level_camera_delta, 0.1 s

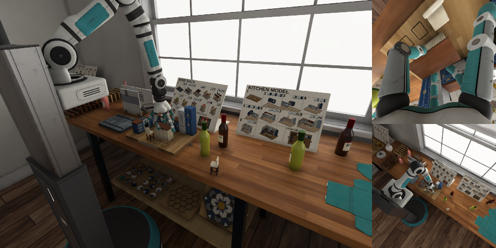R -159 513 1030, 1 100 0, 59 0 81, 60, tips 0 -38 147, 106 -34 136, 22 31 147, -22 31 147, -102 -33 138. Base. Camera 614, -3 45 89, 100 6 0

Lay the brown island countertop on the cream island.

R500505500500500500485t500504499i500500500m500497500r501498499l500500500
